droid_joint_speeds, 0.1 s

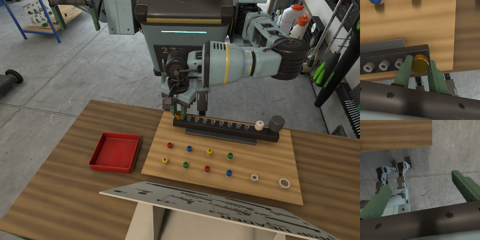R joints 43 112 30 128 -42 108 -131, 253 -350 324, 0 0 -100, 0 -100 0, 110. L joints 122 14 -93 106 94 -86 63, 413 -3 80, 0 0 -100, -49 -87 0, 28. Torso joints 405. Base. Camera 942 42 629, -67 -5 -74, -7 100 -1

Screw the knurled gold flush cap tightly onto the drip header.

[0.00, 0.00, 0.00, 0.00, 0.00, 0.00, 0.00, 0.00, -0.10, 0.00, 0.08, -0.01, -0.07, -0.08, -2.13, 1.00, 0.000, 0.000, 0.000, 0.00]
